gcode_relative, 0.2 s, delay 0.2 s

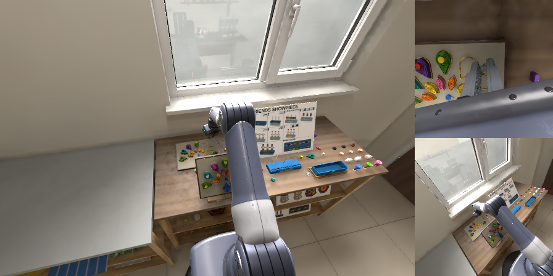R 725 -7 80, 30 8 -95, 28 -96 1, 12. Base. Camera 22 139 785, 69 -12 -71, -17 -98 0

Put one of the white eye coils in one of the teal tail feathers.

G91 G1 X-16.9 Y52.0 Z-0.6 A-0.7 B1.7 C0.2 S7.5
